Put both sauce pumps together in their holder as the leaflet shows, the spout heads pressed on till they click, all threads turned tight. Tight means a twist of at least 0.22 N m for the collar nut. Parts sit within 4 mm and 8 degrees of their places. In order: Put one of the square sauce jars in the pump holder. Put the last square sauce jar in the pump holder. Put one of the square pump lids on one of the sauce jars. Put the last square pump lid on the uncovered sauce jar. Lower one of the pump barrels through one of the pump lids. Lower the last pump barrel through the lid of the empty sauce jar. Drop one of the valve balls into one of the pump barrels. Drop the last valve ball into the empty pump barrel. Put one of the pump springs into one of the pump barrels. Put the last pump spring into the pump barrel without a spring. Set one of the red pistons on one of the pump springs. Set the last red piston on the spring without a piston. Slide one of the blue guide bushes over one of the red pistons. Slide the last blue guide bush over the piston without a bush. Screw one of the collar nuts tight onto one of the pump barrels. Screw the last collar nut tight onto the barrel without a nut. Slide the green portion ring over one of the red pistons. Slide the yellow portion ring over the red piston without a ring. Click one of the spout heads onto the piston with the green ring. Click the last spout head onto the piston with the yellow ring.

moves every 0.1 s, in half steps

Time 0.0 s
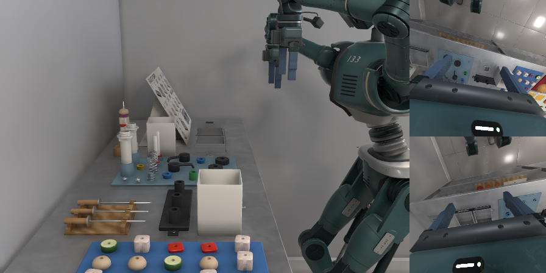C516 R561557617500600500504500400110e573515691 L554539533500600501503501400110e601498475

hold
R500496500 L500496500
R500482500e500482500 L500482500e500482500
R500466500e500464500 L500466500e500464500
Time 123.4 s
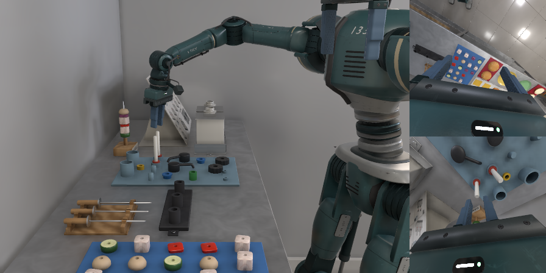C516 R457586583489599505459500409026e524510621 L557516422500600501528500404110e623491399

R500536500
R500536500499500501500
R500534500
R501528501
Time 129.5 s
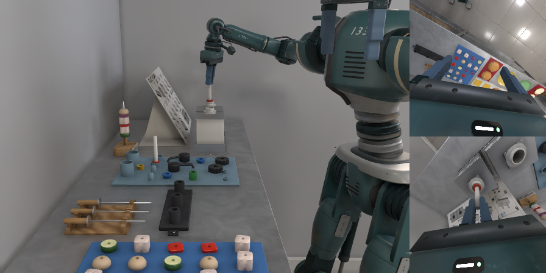C516 R501560650489599505459500409011e579531657 L557517422500600501528500404110e622491399

R501536501e510514499
R500534500e507512499
R501528499e508506500
R501518499
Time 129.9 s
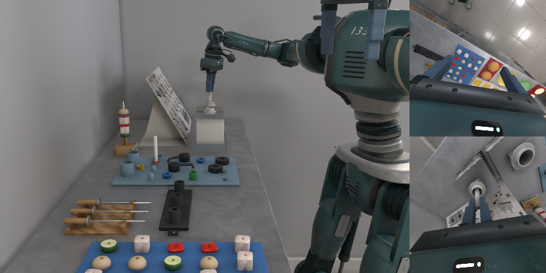C516 R501567650489599505459500409011e580533657 L557517422500600501528500404110e623491399

R500510500
R500504500
hold
hold
R499500501
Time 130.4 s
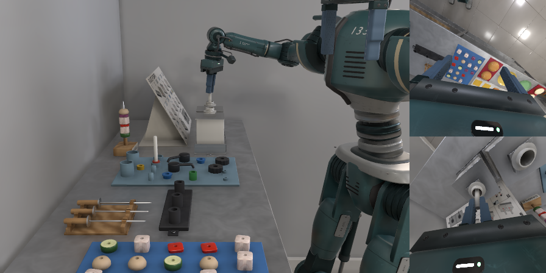C516 R501568650488599505459500409011e581533657 L557517421500600501528500404110e623491399

hold
hold
hold
R500502500500500500515
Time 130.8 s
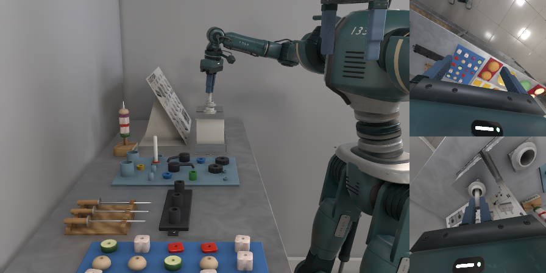C516 R501568650489599505459500409011e580533657 L557517422500600501528500404110e623491399

hold
hold
hold
R500498500
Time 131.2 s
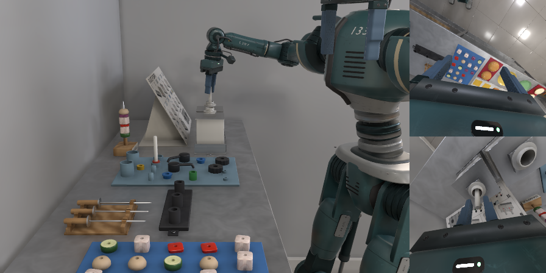C516 R501568650489599505459500409026e580533657 L557517422500600501528500404110e623491399

R500488500
R500472500
R497460494
R492458486
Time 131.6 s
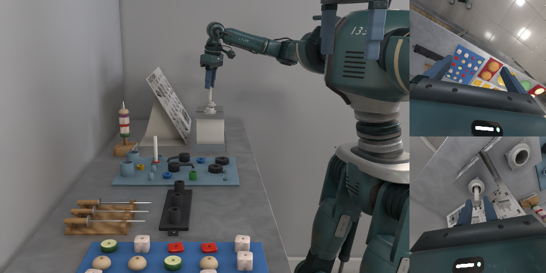C516 R501562650489599505459500409026e579532657 L557516422500600501528500404110e623491399

R479472462499500499500
R466490436497500497500
R454506414499500496500
R449516403499500496500
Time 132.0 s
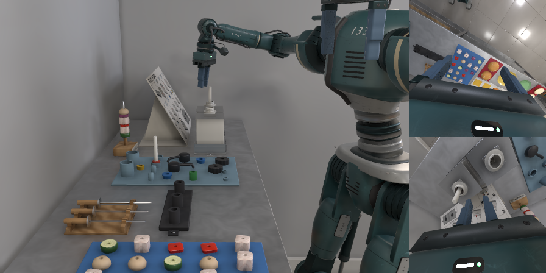C516 R493561636491600504459500409026e571525656 L557517422500600501528500404110e623491399

R448522399497500497500
R448524399497500497500
R449526400497500497500
R446526400497500497500e416448450
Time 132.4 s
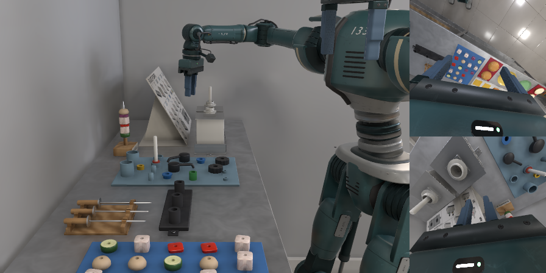C516 R483566614494600503459500409026e555514651 L557517422500600500528500404110e623491399

R448528401497500497500e416452441
R445526401497500497500
R448528401497500497500
R446528400497500497500
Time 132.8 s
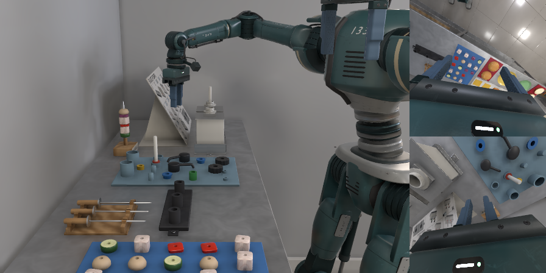C516 R472572594497600501458500409026e538506637 L557517422500600501528500404110e623491399

R446530400
R448532401499500499500
R451534412499500499500
R458536422497500497500
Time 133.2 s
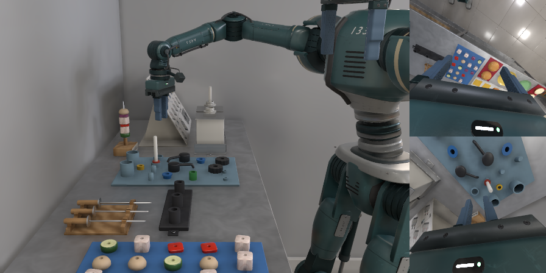C516 R461579574500600500458500409026e523506619 L557517421500600501528500404110e623491399

R470532443
R482526468
R491516487
R496508496
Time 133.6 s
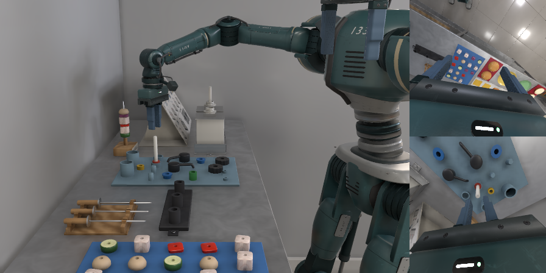C516 R458584568500600500458500409026e518510610 L557517422500600501528500404110e623491399

hold
hold
hold
R500510500
R500522500e496504493
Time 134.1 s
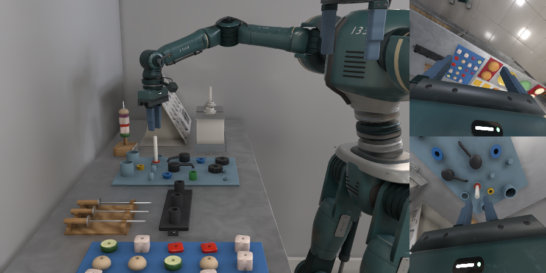C516 R458585567500600499458500409026e518510610 L557517422500600501528500404110e623491399

R500534500
R499536501
R501538501
R500536500
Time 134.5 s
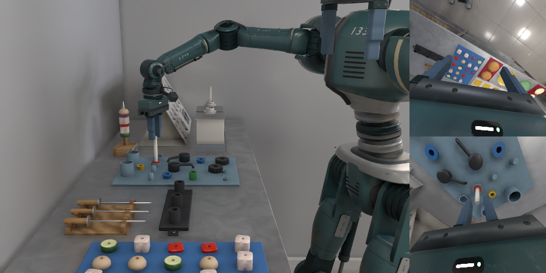C516 R458593568500600499458500409026e517513609 L557516422500600501528500404110e622491399

R500530500503500500500
R500522500
hold
hold
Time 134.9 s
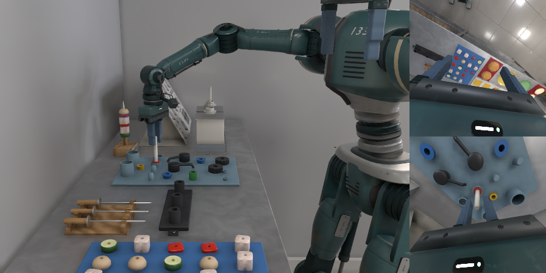C516 R458597567500600501458501409026e517515607 L557517421500600501528500404110e622491399

hold
R500500500500500500483
hold
hold
hold
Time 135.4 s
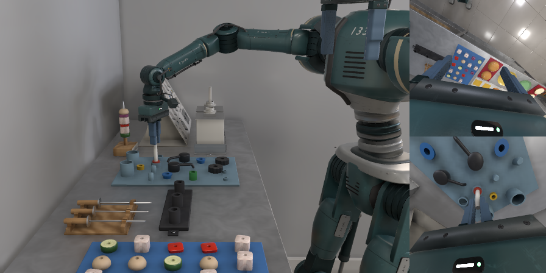C516 R458596567500600501458501409011e517515607 L557517422500600501528500404110e622491399

hold
hold
R500492500500500500497
R500478500
R504460504
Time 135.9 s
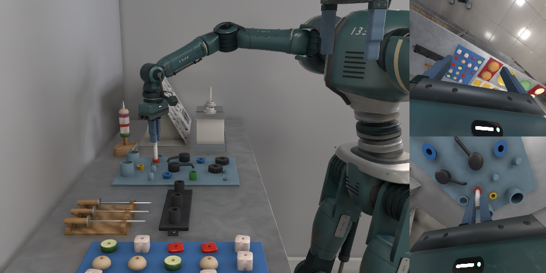C516 R458594568500600501458501409011e517515608 L557517422500600501528500404110e622491399

R511448512
R524440529
R540436547499500499500
R553434560
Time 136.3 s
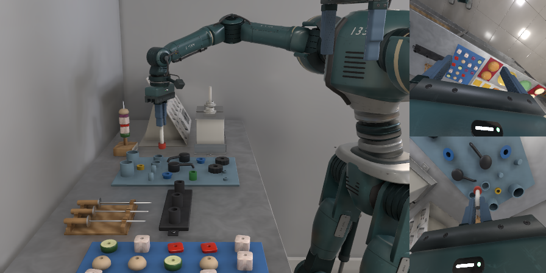C516 R463583573500600500458500409011e522508617 L557517421500600501528501404110e622491399

R558436566e555470580
R559440568e560476578
R559442568e562488573
R559444571e568496571
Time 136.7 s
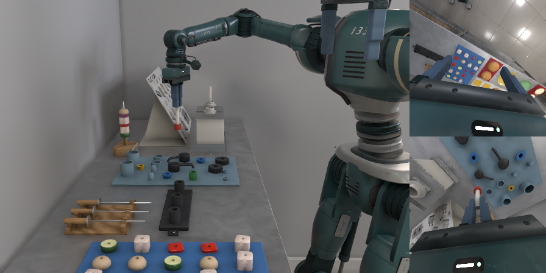C516 R476568589500600500458500409011e534504633 L557517421500600501528501404110e623491399

R559444571
R561446569
R562446571
R561450572
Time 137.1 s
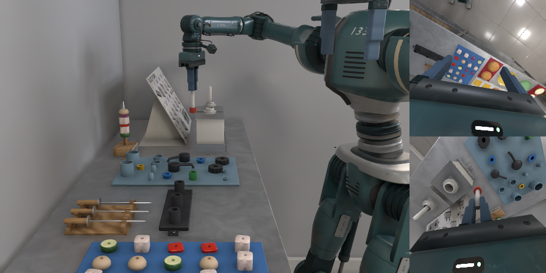C516 R489557604500600501458500409011e549507646 L557517422500600501528501404110e622491399

R561458572
R554472565
R543488550500500497500
R528504534
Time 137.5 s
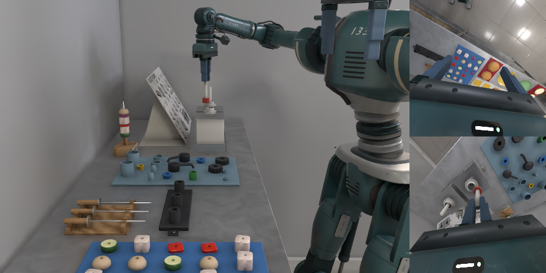C516 R498552615500600500458500409011e561516653 L557516422500600501528501404110e622491399

R515516519
R507518507
R501510501
hold
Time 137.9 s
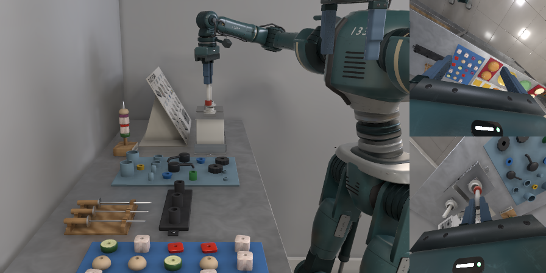C516 R500555617501600501458501409011e564519654 L557517422500600501528500404110e622491399

hold
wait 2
R507500505500500506500
R514502506499500514500
R518504508498500518500
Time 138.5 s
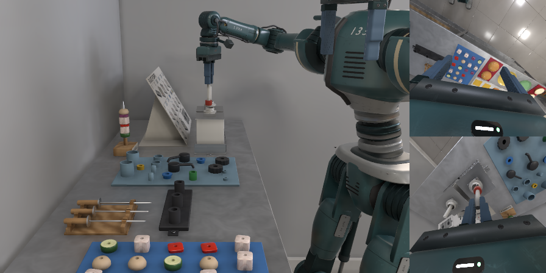C516 R502555618496600501458499409011e566521655 L557517421500600501528500404110e622491399

R517508509498500518500
R510514505500500511500
R504516502500500506500
R503512500
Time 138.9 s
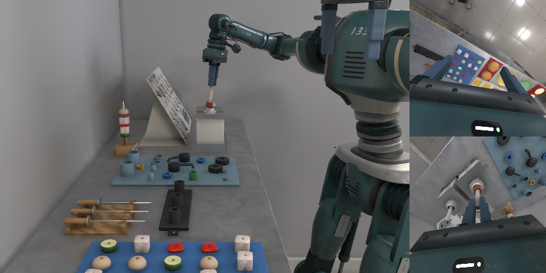C516 R504557619487599500459495409011e573527657 L557516422500600501528500404110e622491399

R506506500
R500502500500500494500
R492504500501500486500
R486508499501500483500
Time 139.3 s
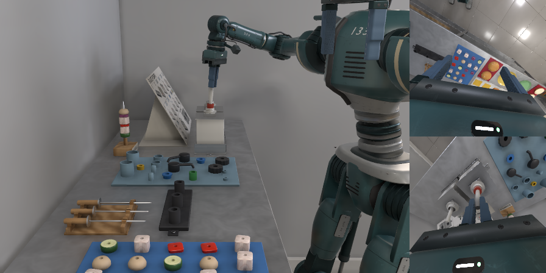C516 R504558619491600500458496409011e571525656 L558516422500600501528500404110e622491399

R486510499501500483500
hold
hold
R500500500
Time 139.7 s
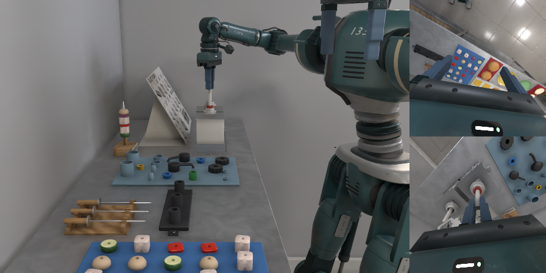C516 R502560619499600500458500409011e567522656 L557517422500600501528500404110e622491399

hold
hold
hold
R500514500
R500528500
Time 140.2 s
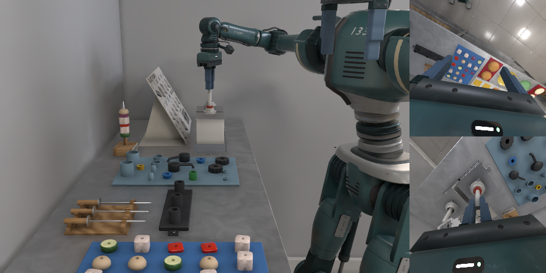C516 R502560619499600500458500409011e567522656 L557517422500600501528500404110e622491399

R501536501
R501536501
R500528500
R500518500
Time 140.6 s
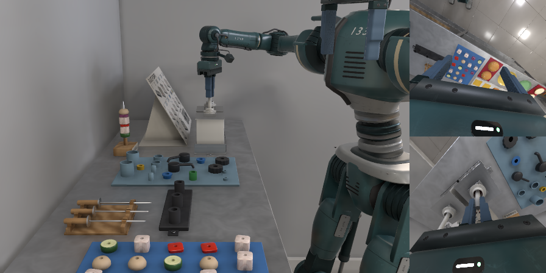C516 R502568619499600500458500409011e568523656 L557517422500600501528500404110e622491399

R500508500
hold
hold
R500502500499500499531
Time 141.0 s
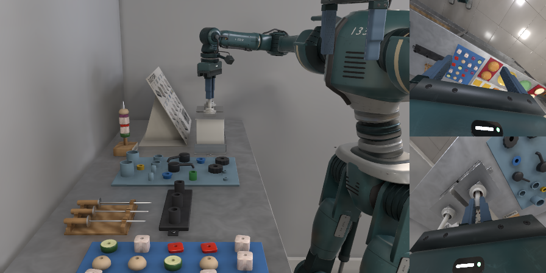C516 R502568619499600500458500409011e569523656 L557517421500600501528500404110e622491399

hold
hold
hold
hold
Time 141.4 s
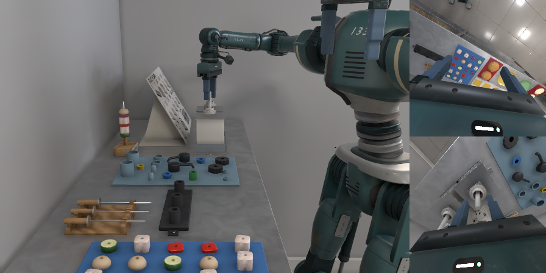C516 R502569619499600499458499409042e568523656 L557517422500600501528500404110e622491399

hold
R500490500
R500474500
R502462496
R505462490
